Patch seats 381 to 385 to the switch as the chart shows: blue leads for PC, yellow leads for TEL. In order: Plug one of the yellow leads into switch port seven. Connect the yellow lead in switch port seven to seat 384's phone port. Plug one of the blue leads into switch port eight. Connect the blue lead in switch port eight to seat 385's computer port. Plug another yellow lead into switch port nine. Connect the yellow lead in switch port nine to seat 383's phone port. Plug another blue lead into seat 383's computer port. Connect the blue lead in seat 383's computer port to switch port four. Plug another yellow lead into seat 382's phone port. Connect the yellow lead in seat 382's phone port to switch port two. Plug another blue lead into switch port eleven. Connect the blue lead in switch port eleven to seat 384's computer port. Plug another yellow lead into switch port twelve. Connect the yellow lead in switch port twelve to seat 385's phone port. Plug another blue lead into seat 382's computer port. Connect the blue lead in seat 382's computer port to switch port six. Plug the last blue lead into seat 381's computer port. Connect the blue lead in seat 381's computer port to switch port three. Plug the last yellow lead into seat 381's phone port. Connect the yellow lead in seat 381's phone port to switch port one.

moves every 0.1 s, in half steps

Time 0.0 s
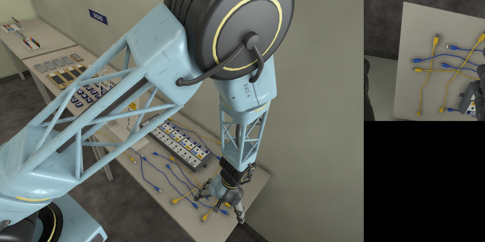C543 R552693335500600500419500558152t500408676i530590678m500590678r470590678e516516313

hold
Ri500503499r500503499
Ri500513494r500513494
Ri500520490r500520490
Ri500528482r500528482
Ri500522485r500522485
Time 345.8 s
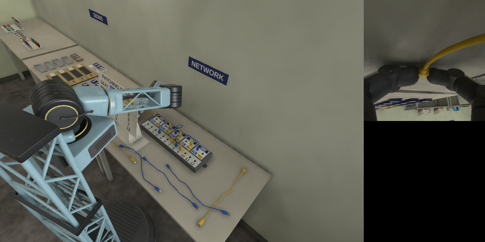C543 R427760550438579500486489402009t500481657i530621660m500513659r470615665e498649453

R497508498t500516491i500490507m500476485r500496503
Rt500516491i500492506r500498502
hold
Rr500499501
Rr500498501
hold
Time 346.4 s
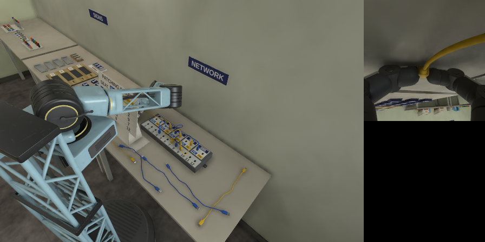C543 R427760550438579500486489402008t500481657i530620661m500513659r470609670e498649453

hold
R498502499
R499494497505504496500
R506478497504516486500
R513464494502528476500i500492506r500506496e537418492
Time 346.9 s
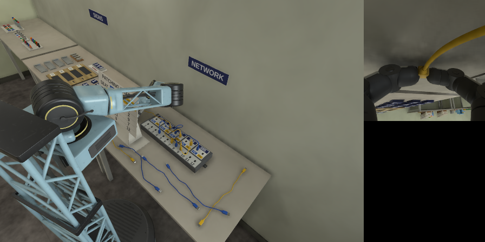C543 R428758550442582503481490402008t500482657i530615665m500513659r470602674e500644453

R517460491500532472500i500492505e530400501
R517466491496532472500i500492505
R516470496493532473500i500492505
R515474495490532473500i500492505
R516474493487534474500i500492505
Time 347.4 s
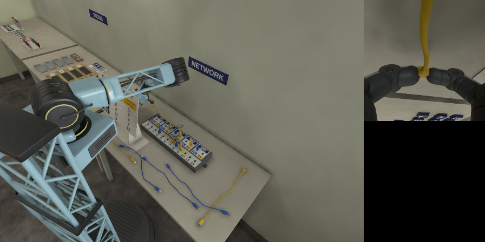C543 R433750548467593513451494413008t500482657i530604672m500513659r470603673e501615459

R518474492486534473500
R515476495485530475500e446418549
R511480497486524480500e456446537
R506490497492514490500
R502496501498504496500
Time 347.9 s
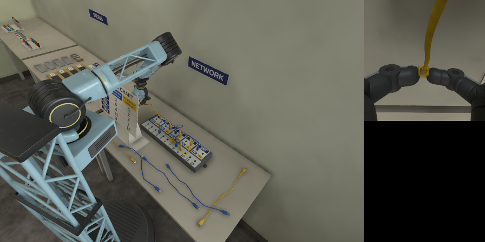C543 R437744547486599508431496427008t500482657i530599675m500513659r470603673e490596470

hold
hold
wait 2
Ri500502498
Ri500495502r500506496
R501500498i500491504r500501499
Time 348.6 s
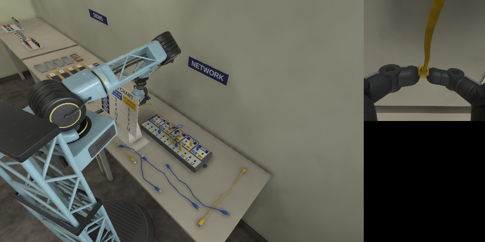C543 R437744547487599508431497427008t500482657i530598675m500513659r470603673e490596470

Ri500489505
Ri500491503
Rr500504498
Ri500495501
Ri500494501
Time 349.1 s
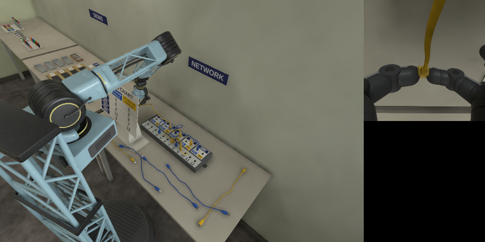C543 R437744546487599508431497427008t500482657i530586680m500513659r470601675e490596470

hold
hold
R508484486493500492500
R519466472485500482500
R530448457478498471500
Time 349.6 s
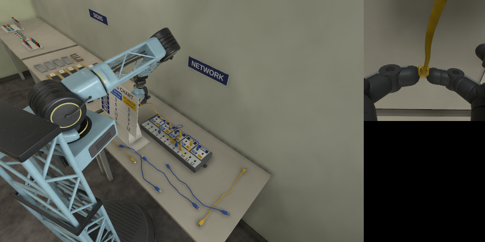C543 R439741544493600503431497427008t500482657i530581681m500513659r470603674e488591471

R539444444472498461500
R547452432468498456500e434438533
R552462426465500457500e440462532
R557470422464502458500e442476531
R559474423462502457500e440490535
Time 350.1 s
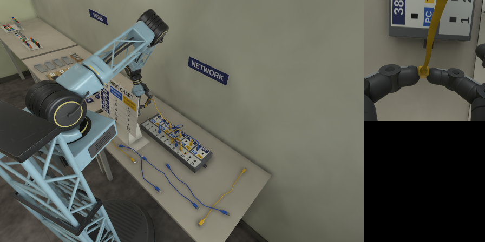C543 R453730526527593477432502427008t500482657i530581681m500513659r470603674e473577478

R554484423461506459500e443514538
R551496425462508462500e453536537
R544508436469508470500
R534512450477506480500
R517510471
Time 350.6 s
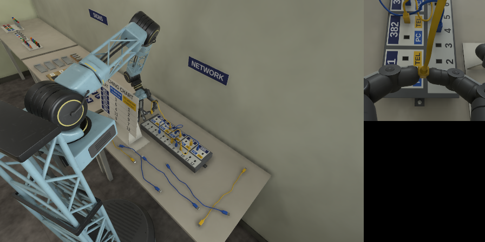C543 R465729508549573451428501430008t500482657i530581681m500513659r470603674e464582485

hold
R500500500498500499500
R500500500
hold
R501500498
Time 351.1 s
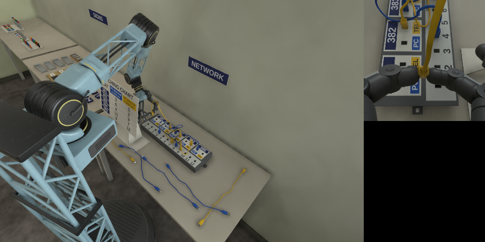C543 R466729506550571450428501430008t500482657i530581681m500513659r470603674e464584486

hold
R503502499
R503502499
hold
R501502498
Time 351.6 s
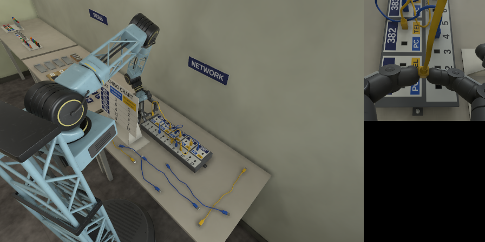C543 R466730506550571450428501430008t500482657i530581681m500513659r470603674e464584486

R502502497
R502502497
R501502498
R501502498
R503502499
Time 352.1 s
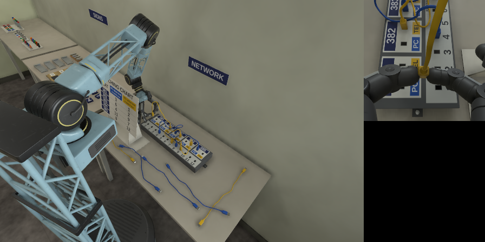C543 R467730506550571450428501430008t500482657i530581681m500513659r470603674e464584486

R503502499
hold
hold
hold
R500504493499502502500
R499508486
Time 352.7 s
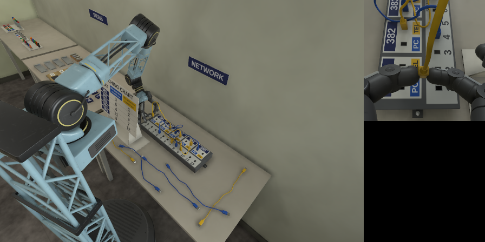C543 R467731505549571449428500431008t500482657i530581681m500513659r470603674e465585486

R499514478496502502500
R498516476495502504500
R498520476497504505500
R498522476497504505500
R498524476
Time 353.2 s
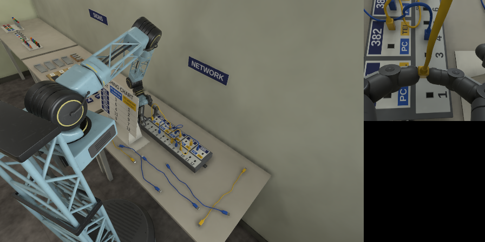C543 R466735499545571446426496433008t500482657i530581681m500513659r470603674e467588485

R496524479498502503500e511518497
R497522485e511518497
R500516488e504516500
R499508495e503506499
hold
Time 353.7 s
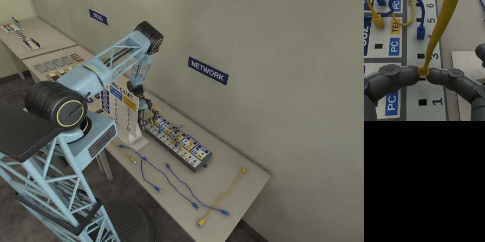C543 R466740495544571445426494433008t500482657i530581681m500513659r470603674e469591485

R500500500
hold
hold
hold
R500508500500502500500
R499516502
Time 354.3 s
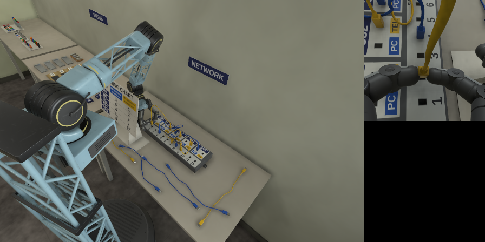C543 R466741495544571445425494434008t500482657i530581681m500513659r470603674e469592485

R500516500
R500510500
R500508500
R500508500
R500510500
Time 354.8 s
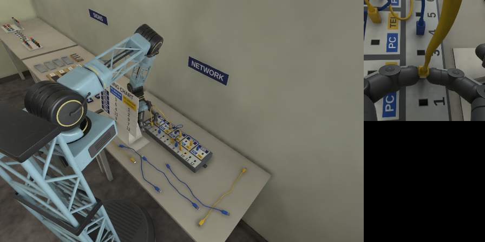C543 R466744495543571444425494434008t500482657i530581681m500513659r470603674e468595485

R500508500
hold
hold
hold
R501506498
R500508500
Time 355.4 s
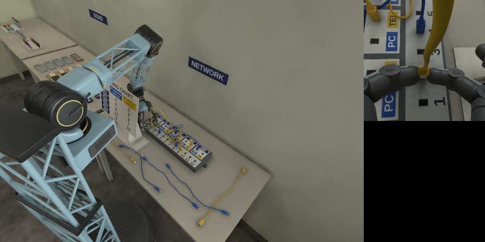C543 R466745495543571445425494434008t500482657i530581681m500513659r470603674e468596486

R500510500
R503510499
hold
hold
R500508500
